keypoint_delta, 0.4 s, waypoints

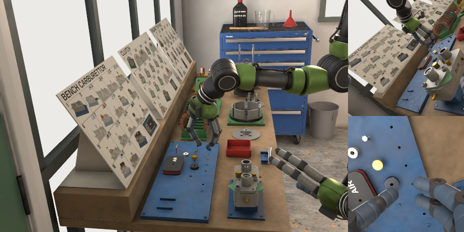R 65 522 1070, 1 100 0, 91 -1 -42, 17, tips 0 -17 145, 12 17 147, -12 17 147. L 236 445 735, -56 -6 82, 50 76 40, 126, tips 0 75 145, 12 -74 147, -12 -74 147. Base. Camera 608, -2 37 93, 100 6 0

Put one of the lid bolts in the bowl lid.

R480531585493501498505501504t500500500i500500500m500500500 L500500500500500500500500500 B500500500
